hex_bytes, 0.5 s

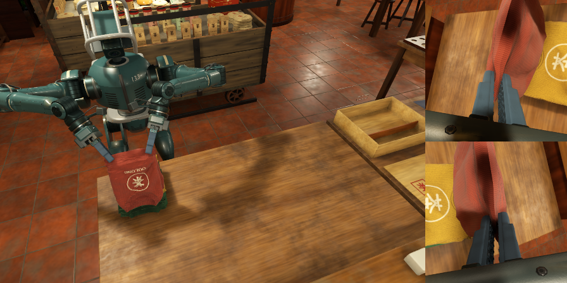R -353 635 607, 58 72 -37, 24 -60 -77, 7. L -230 637 643, -25 72 -65, -26 60 76, 7. Base. Camera 1691, -1 68 73, 100 2 0

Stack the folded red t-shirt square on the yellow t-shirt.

7E966F8457977F67C9F3A7D199583A8697F8836F58800800800
